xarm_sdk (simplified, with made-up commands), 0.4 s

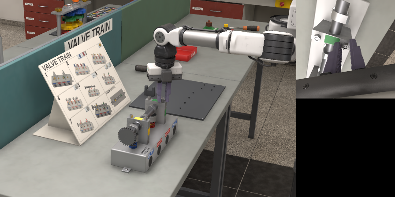R 601 272 1015, 0 -1 -100, -86 -51 0, 16. Base. Camera 146 1753 1671, 30 -87 -39, -94 -34 3
arm.set_servo_cartesian([601.1, 271.5, 1014.6, 179.8, -0.5, -59.5])
arm.set_gripper_position(126)
base.move(0.0, 0.0, 0.0)

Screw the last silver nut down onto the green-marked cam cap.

arm.set_servo_cartesian([600.9, 271.3, 1014.5, 179.9, -0.5, -59.5])
arm.set_gripper_position(2)
base.move(0.1, 0.0, 0.0)
